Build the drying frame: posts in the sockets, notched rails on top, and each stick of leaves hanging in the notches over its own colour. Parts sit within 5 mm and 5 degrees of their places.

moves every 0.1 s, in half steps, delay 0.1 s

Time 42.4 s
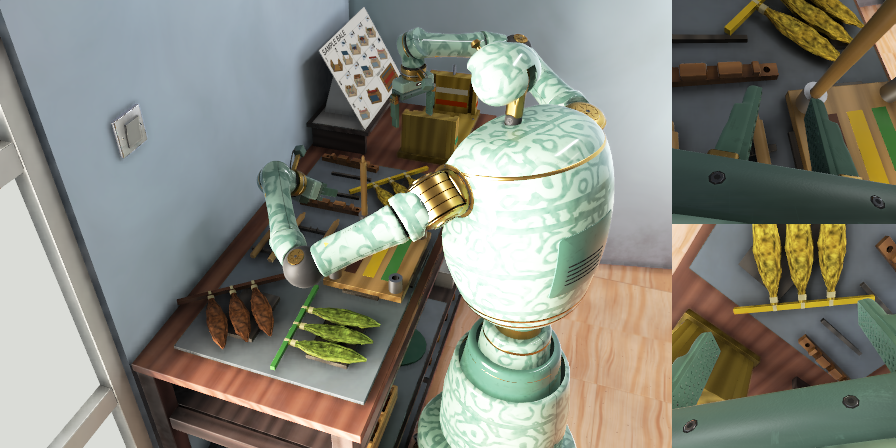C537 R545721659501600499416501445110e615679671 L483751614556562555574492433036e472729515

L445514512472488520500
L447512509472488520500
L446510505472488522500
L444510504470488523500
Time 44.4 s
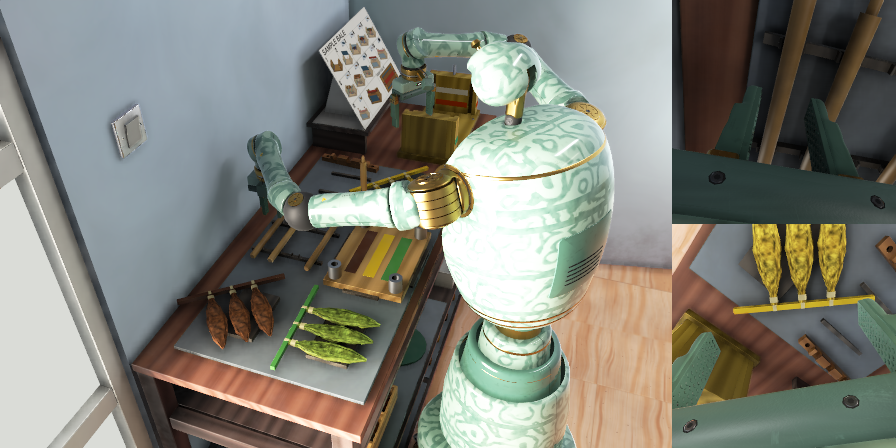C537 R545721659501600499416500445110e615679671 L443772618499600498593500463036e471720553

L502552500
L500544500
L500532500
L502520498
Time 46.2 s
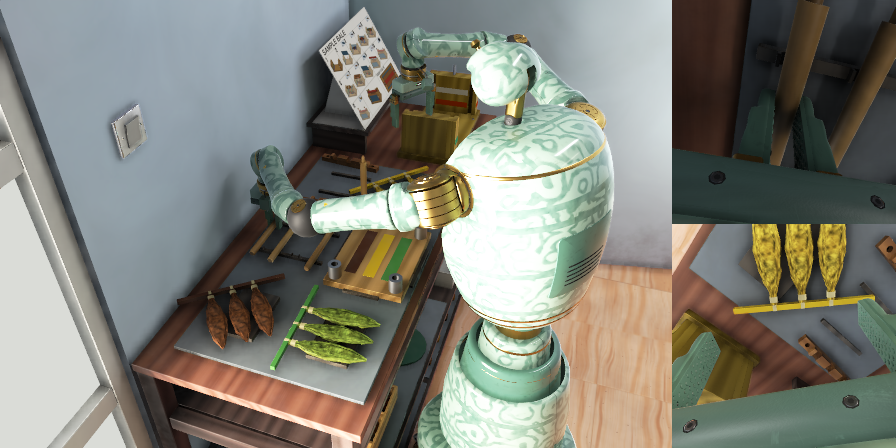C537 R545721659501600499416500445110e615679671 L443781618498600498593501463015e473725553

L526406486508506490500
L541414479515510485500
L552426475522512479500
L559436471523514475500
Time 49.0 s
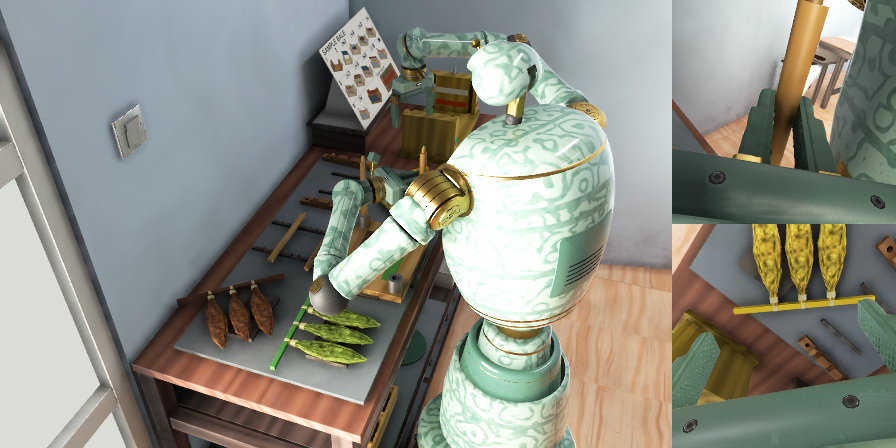C537 R545721659501600499416500445110e615679671 L550734603592502539539499408015e486750513

hold
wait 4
L502498498
hold
hold
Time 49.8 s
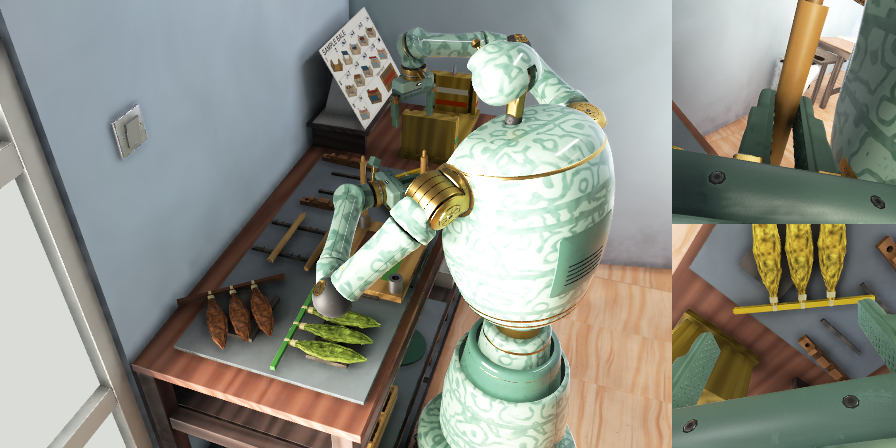C537 R545721659501600499416500445110e615679671 L550736602592502539539500408015e487751512

hold
L500504500
L498508500
L498510500
L500510500
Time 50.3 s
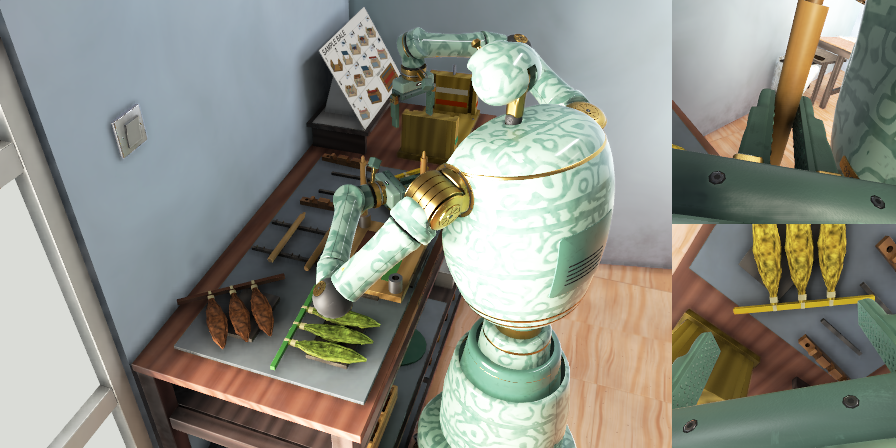C537 R545721659501600499416500445110e615679671 L550737602592502539539500408015e487752512

L500508500
L500506498
hold
L502502500
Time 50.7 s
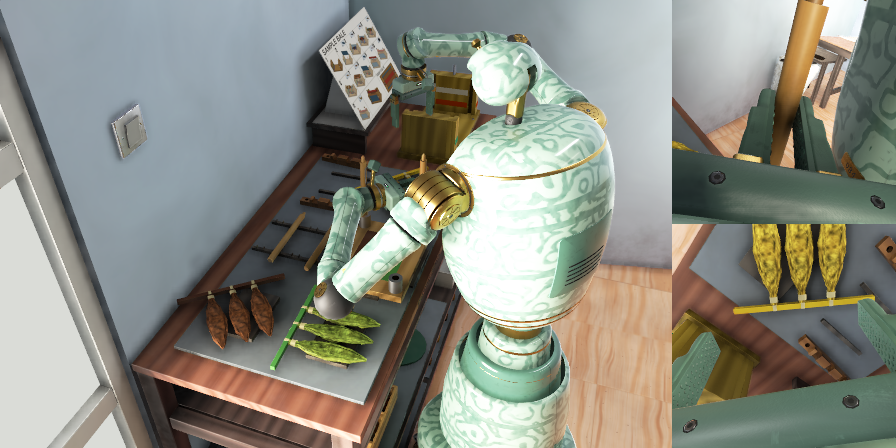C537 R545721659501600499416500445110e615679671 L549738602592501539539500408015e488752511

hold
hold
L502512500
L502522500
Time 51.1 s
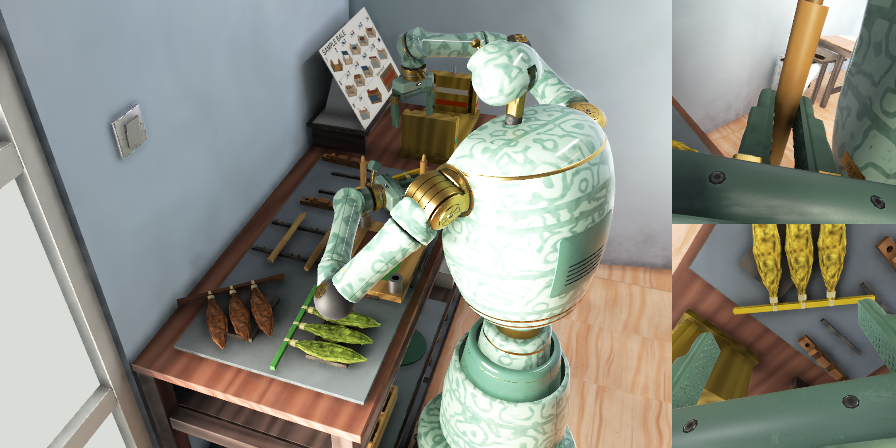C537 R545721659501600499416500445110e615679671 L550739602592502539539500408015e488752511

L502526500
L502526500
L500524500
L500522500
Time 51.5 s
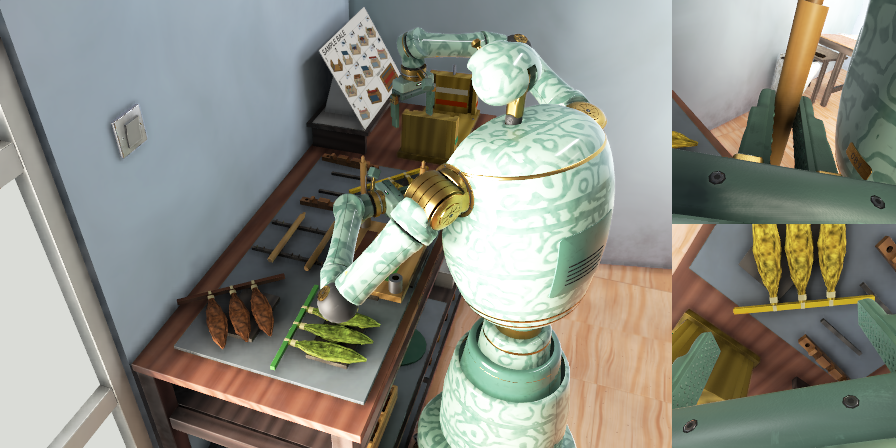C537 R545721659501600499416500445110e615679671 L550744602592501539539500408015e490754511

L502520500
L502518500
L500512500
hold
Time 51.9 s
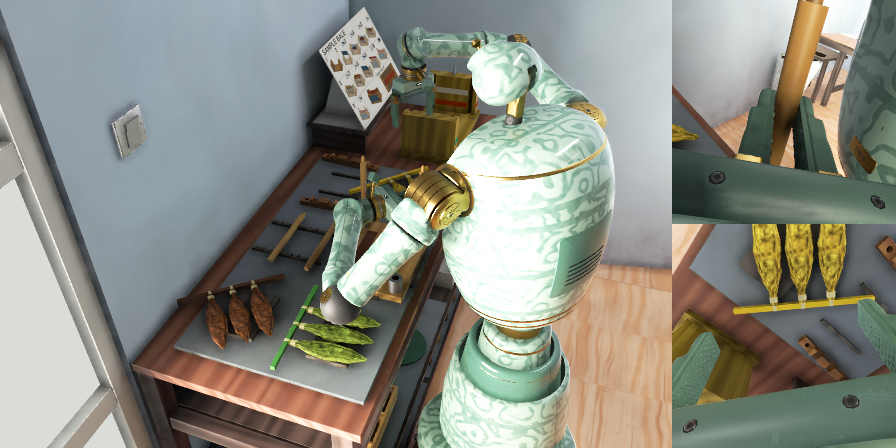C537 R545721659501600499416500445110e615679671 L550747602592501539539500408015e491755510

hold
L502504500
L502502500
L502500500
L502500500500498500520
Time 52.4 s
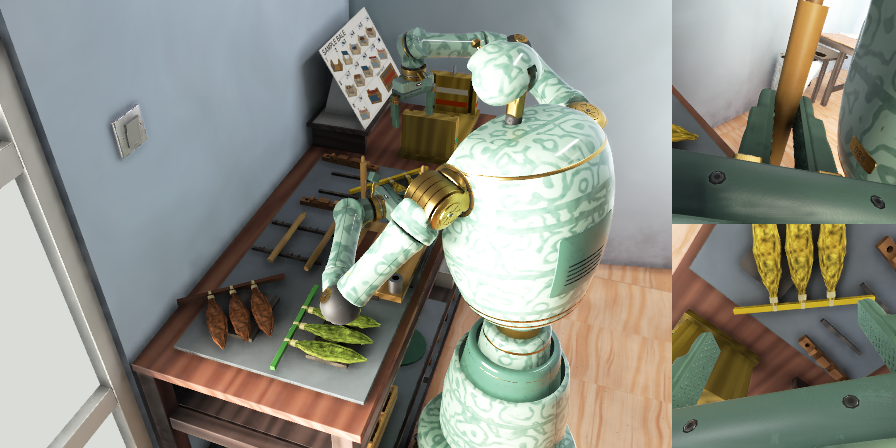C537 R545721659501600499416500445110e615679671 L550747602592501539539500408015e491755510

hold
L502500500500500500500
hold
hold
hold
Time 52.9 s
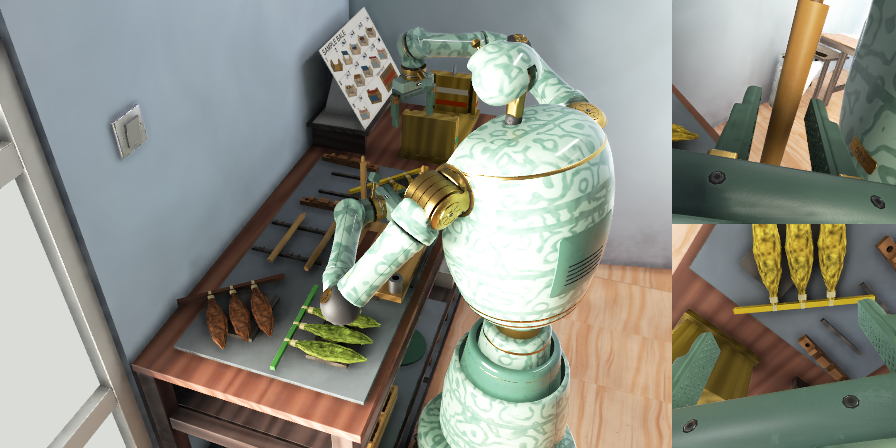C537 R545721659501600499416500445110e615679671 L550747602592501539539499408035e491755510

L471498488498500502500
L442500476497498503500
L436504477490494510500
L437506483479490519500
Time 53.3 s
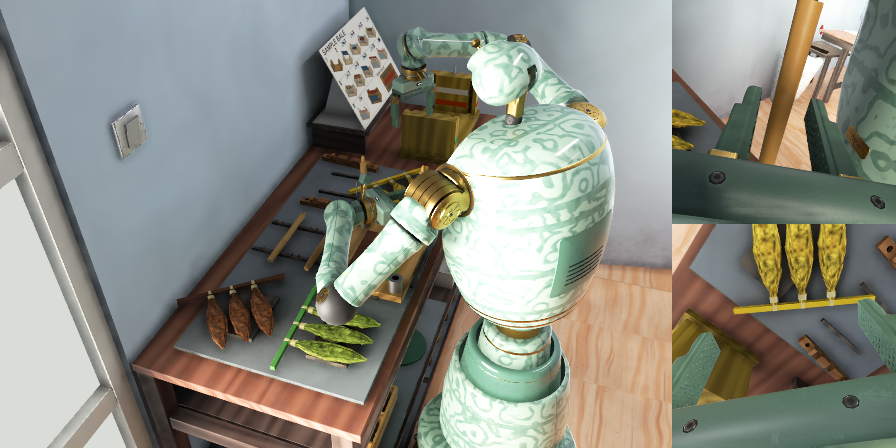C537 R545721659501600499416500445110e615679671 L541747599591504540540498409035e489751506

L443506490474488524500
L448508497474488524500
L449510501474488524500
L447510501472488524500
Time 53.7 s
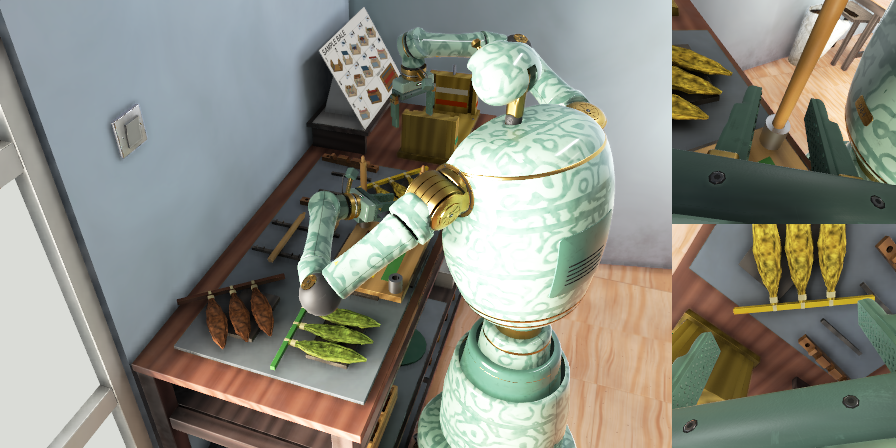C537 R545721659501600499416500446110e615679671 L529749598585529545550489414035e481738501

L447510503472488524500
L448512505472488524500
L448512505472488524500
L448510505472488524500
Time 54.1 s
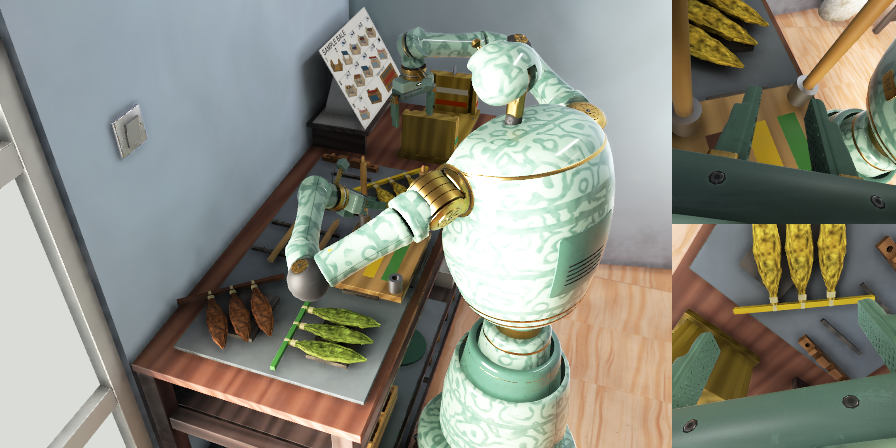C537 R545721659501600499416500445110e615679671 L516752598573553544560482422035e476728502

L446510505472488522500
L446512505472488522500
L446512507470488523500
L446510507470490523500
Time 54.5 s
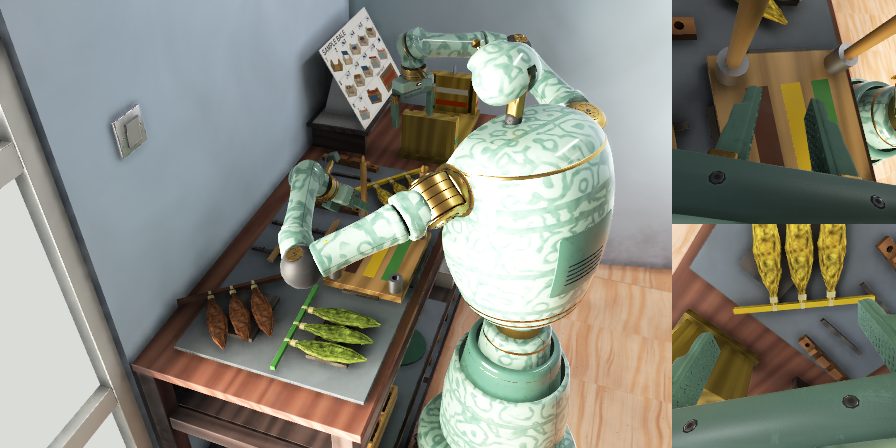C537 R545721659501600499416501445110e615679671 L504754600558573536571478433035e472724507

L448510507470490523500
L446512507470488523500
L449514509470488521500
L451516510470490521500
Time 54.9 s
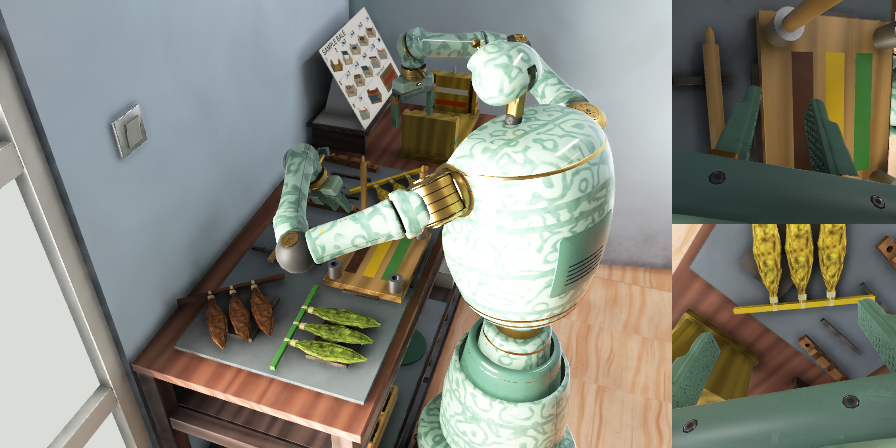C537 R545721659501600499416501445110e615679671 L492757602541588522580476445035e469722517

L451520510470490521500
L455526510470490521500
L463532508472490520500
L473538506473490518500
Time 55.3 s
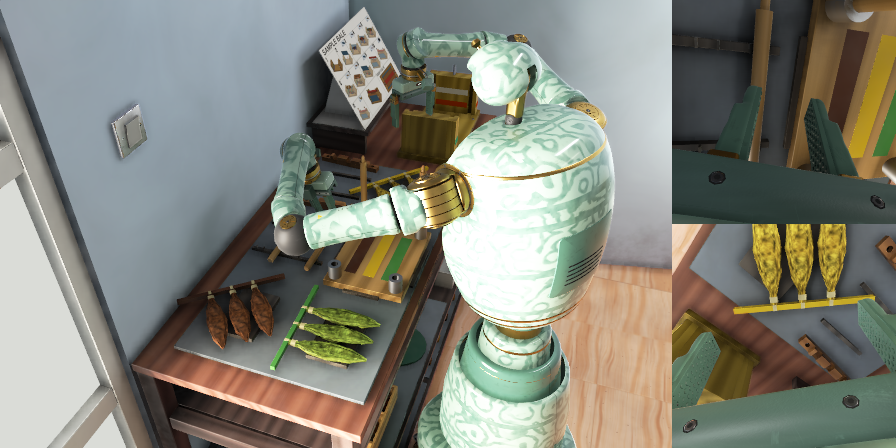C537 R545721659501600499416501445110e615679671 L481762604526596503587477457035e468720530

L488540503480494512500
L498538500490496508500
L502524498
L502506498
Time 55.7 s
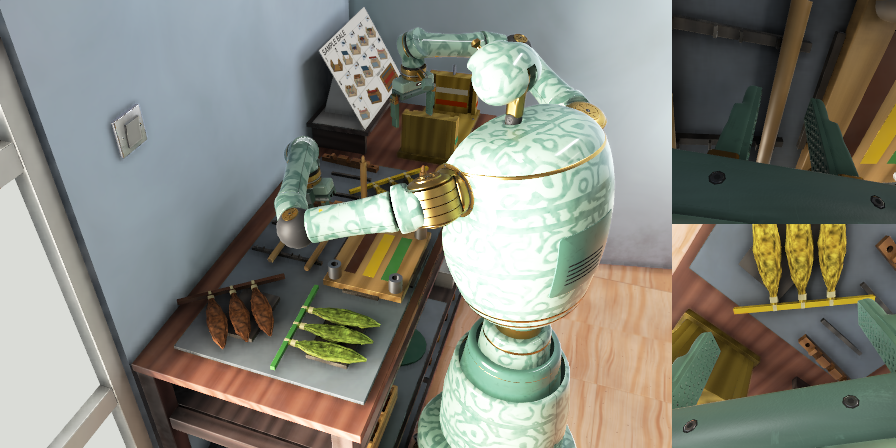C537 R545721659501600499416500445110e615679671 L478771604518598491591480464035e468721537

hold
hold
L506524499
L509548496
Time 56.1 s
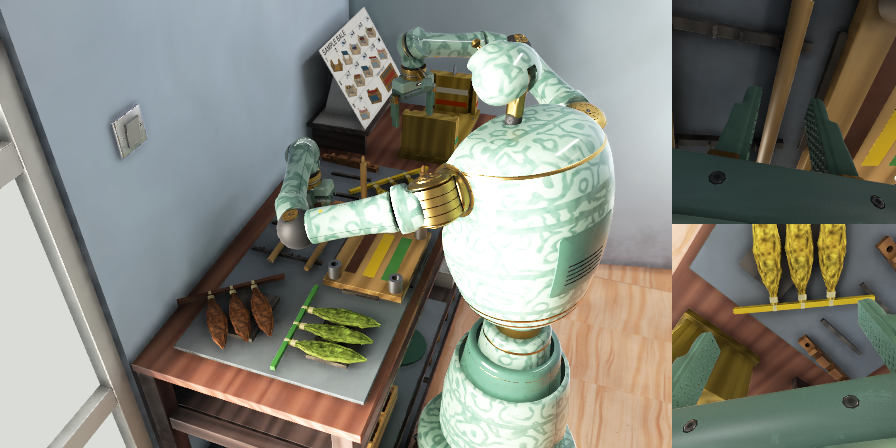C537 R545721659501600499416500445110e615679671 L478771604518598492591480464035e468721537

L509552494
L509544496
L507532496
L505520497
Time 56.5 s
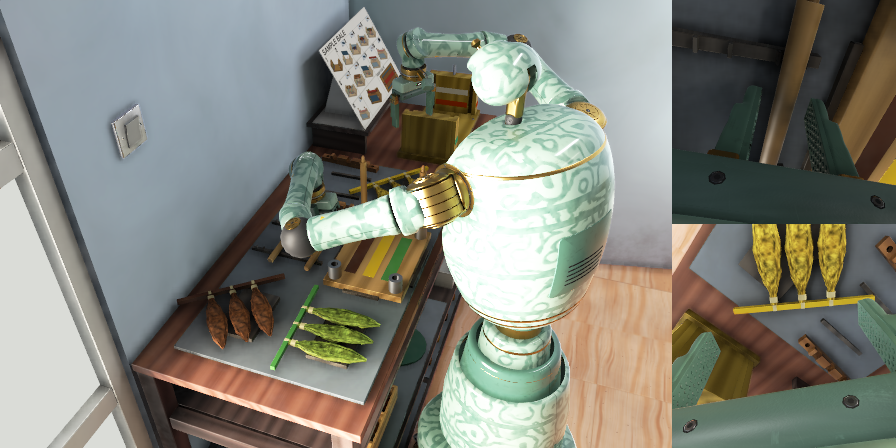C537 R545721659501600499416500445110e615679671 L480782603518598491591480464035e470727536

L504510499
L502504500
hold
hold
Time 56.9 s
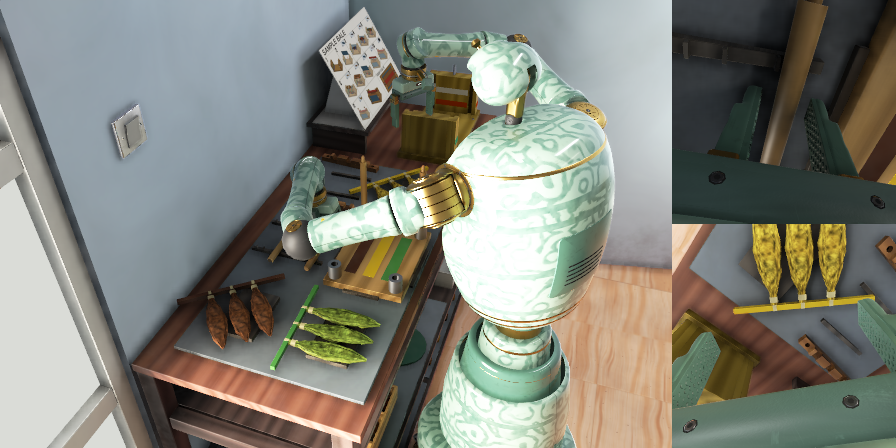C537 R545721659501600499416500445110e615679671 L481785603518598491591480464035e471728536

L500498500500500500464
hold
hold
hold
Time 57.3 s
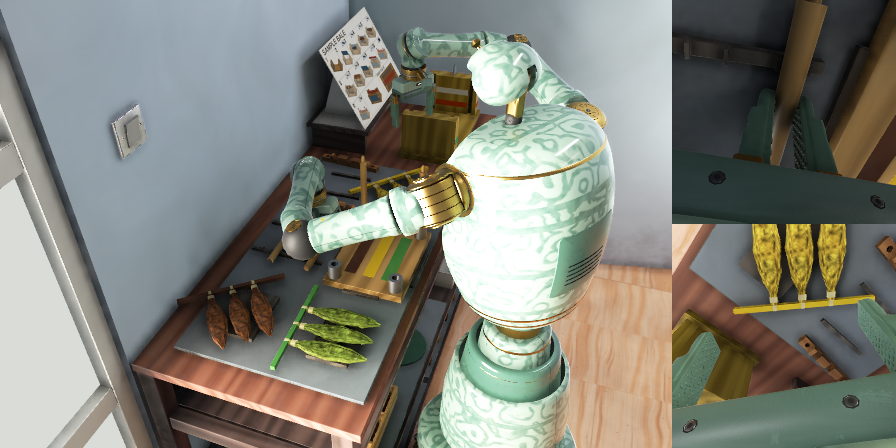C537 R545721659501600499416500445110e615679671 L481785603518598491591480464015e471728536

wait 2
L502470498
L500438500502500498500
L497420507509502496500
L499418515519502492500
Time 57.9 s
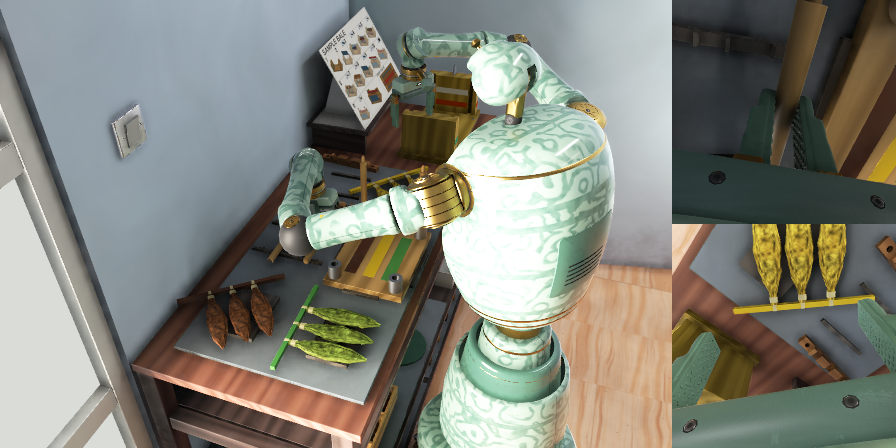C537 R545721659501600499416500445110e615679671 L481776604519598493591480463015e470725536

L496430521526502488500
L493448526530504487500
L492458530534502487500e504514479
L491464535536500486500
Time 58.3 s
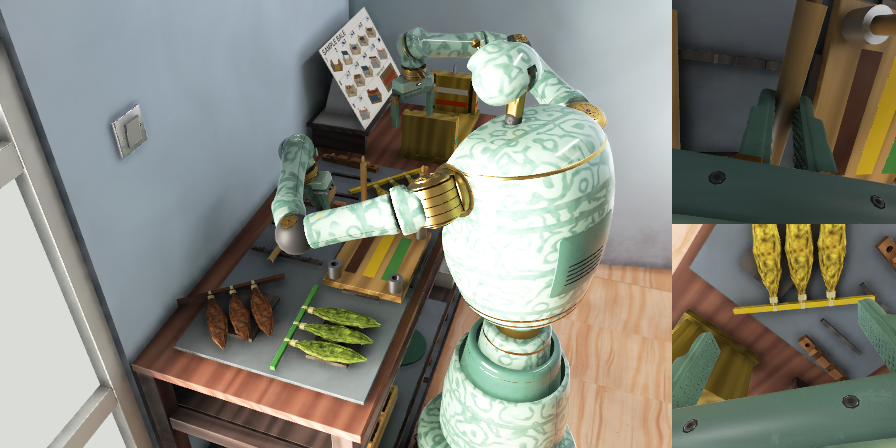C537 R545721659501600499416500445110e615679671 L479762609527595513588481457015e468721532

L488468539534498489500
L484468542534498489500
L482468541534498489500
L481464537537496490500
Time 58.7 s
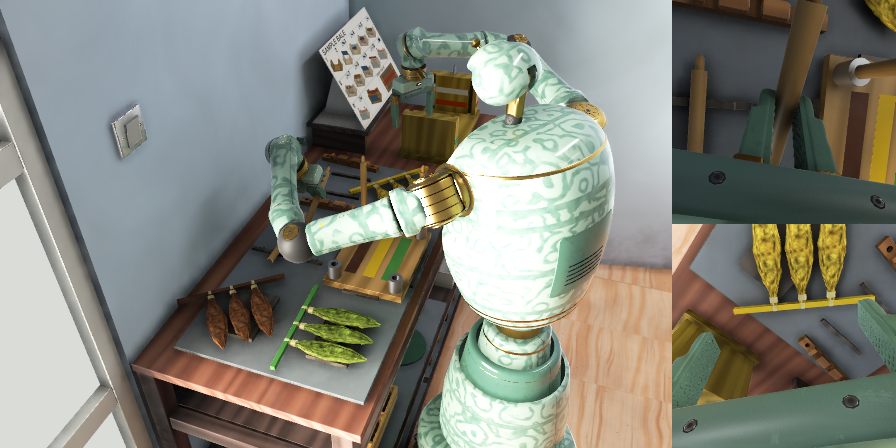C537 R545721659501600499416500445110e615679671 L476755618536586537587484453015e469725529

L478462521535494491500
L476460501535492491500
L481464479535490492500
L488470464535490492500
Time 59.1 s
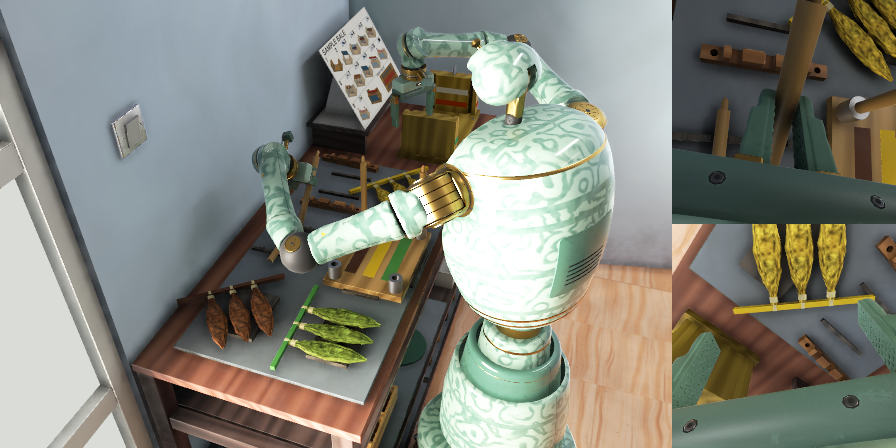C537 R545721659501600499416500445110e615679671 L471747621539570560588490454015e470728524

L493472457535490491500
L496472454533490491500
L499472455531488493500
L501472457529488494500
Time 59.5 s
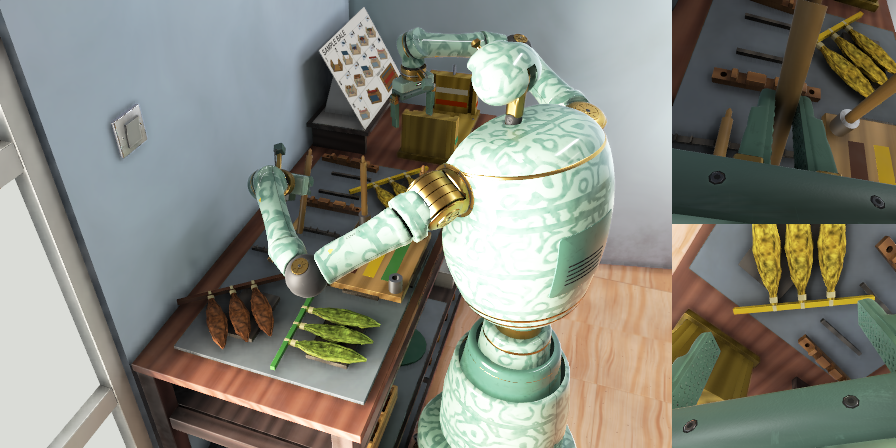C537 R545721659501600499416500445110e615679671 L470740612537549579591496460015e475728505

L506472460527488494500
L510472459527486492500
L514474450529484492500
L516476441529482494500
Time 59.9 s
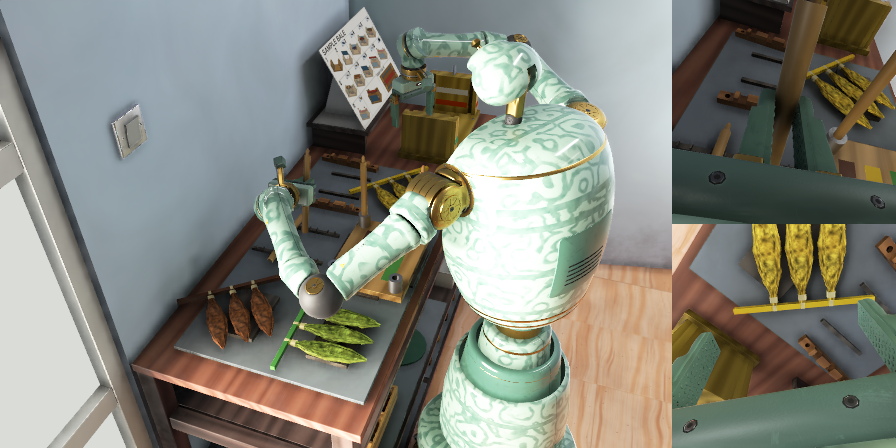C537 R545721659501600499416500446110e615679671 L472734603530530591595500469015e482728489

L523482434529482494500
L528488429529482494500
L536496419523484495500
L544502411518488496500
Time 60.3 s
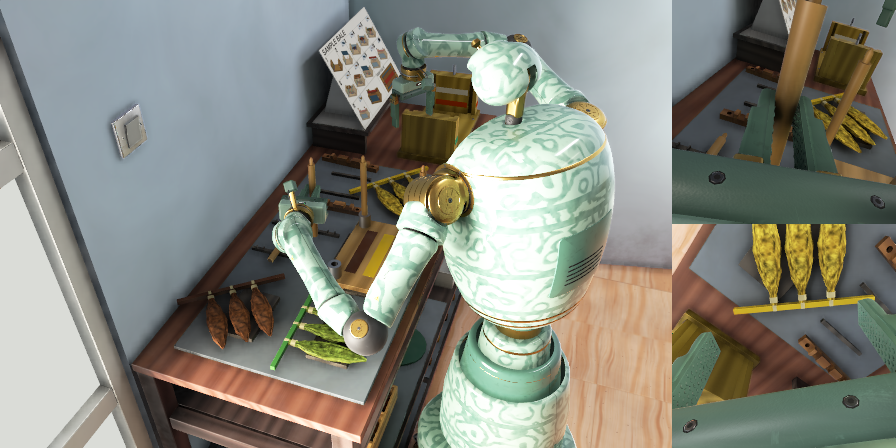C537 R545721659501600499416500445110e615679671 L477730588517508598599501483015e504745479

L547510414509494496500e620520466
L545516425e596500471
L533520446e570500483
L522520467e546502494
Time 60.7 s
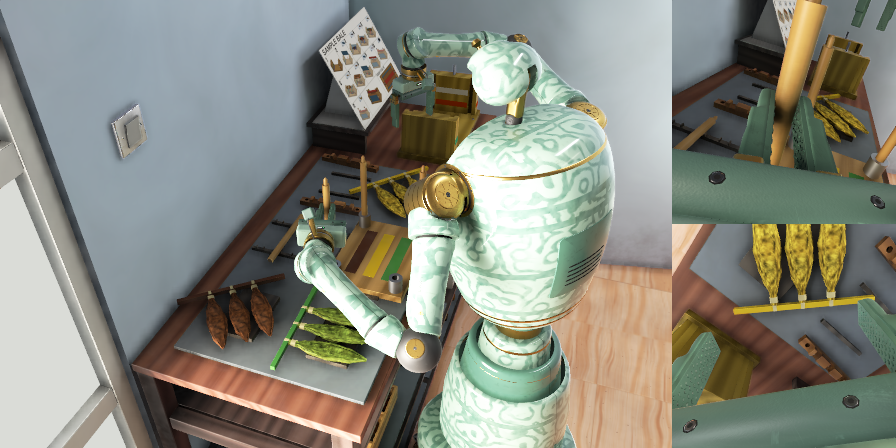C537 R545721659501600499416500445110e615679671 L486732570512502599599500488015e531750471

L511514485e522502499
Le506502501
L502502500500500500500
hold
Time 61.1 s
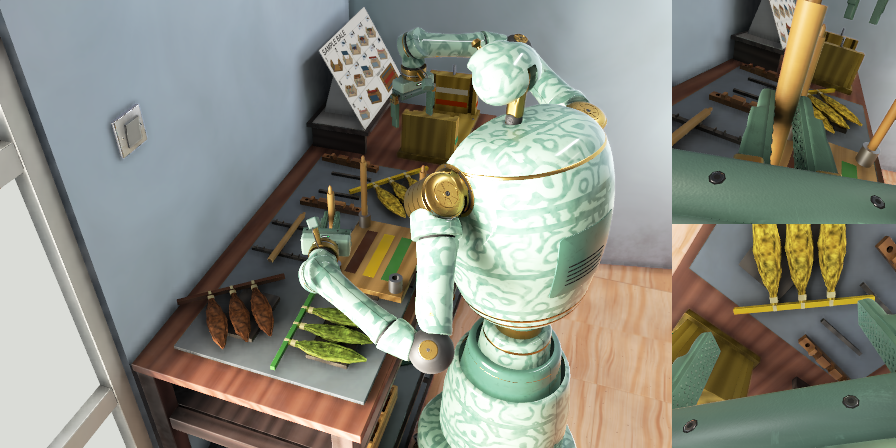C537 R545721659501600499416500446110e615679671 L488735567513502599599500487015e537750470

L500500500
L500506500
L500512498
L500512498
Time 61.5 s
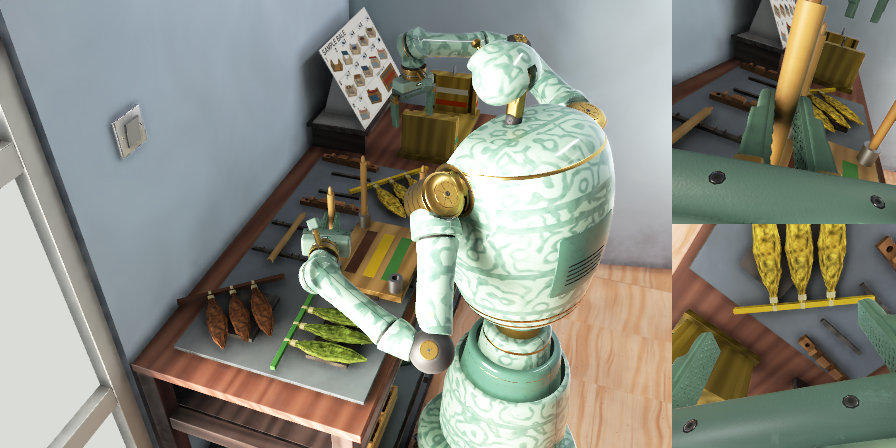C537 R545721659501600499416500445110e615679671 L488736567513502599599500487015e537751470

L500510500
L500510500
L500508500
hold
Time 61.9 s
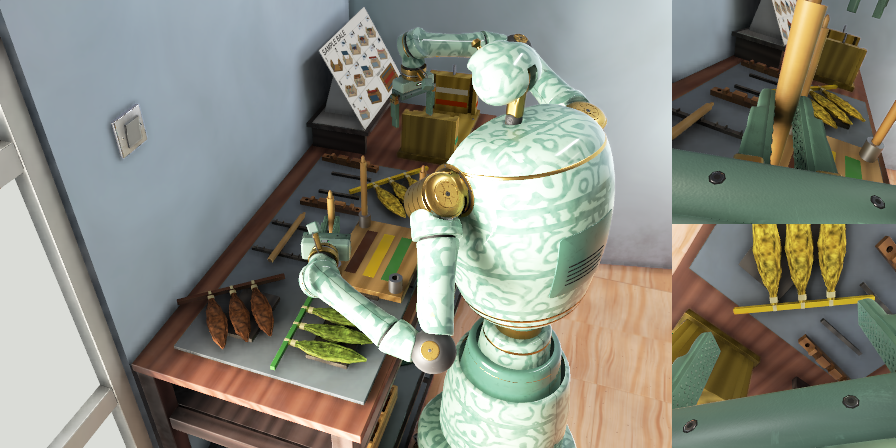C537 R545721659501600499416500445110e615679671 L488738567513502599599500487015e538752471

L500502500
hold
hold
L502512500
L502522500
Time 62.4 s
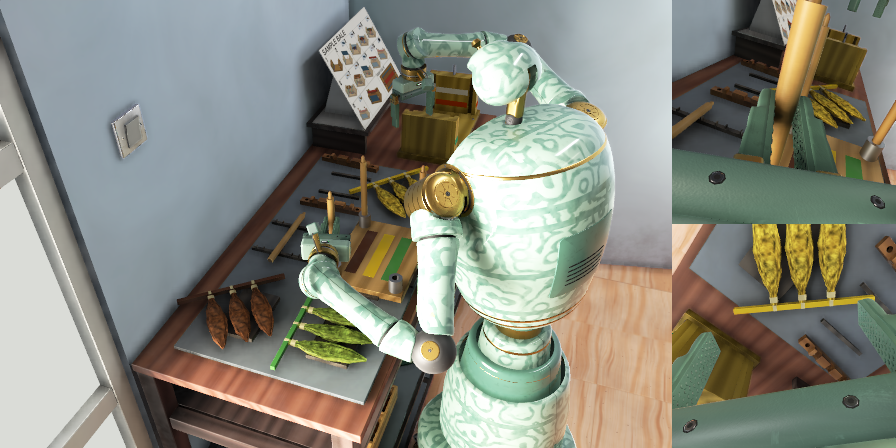C537 R545721659501600499416500445110e615679671 L488739567513502599599500487015e538752471

L500526502
L500526502500500500500
L500524500
L500522500
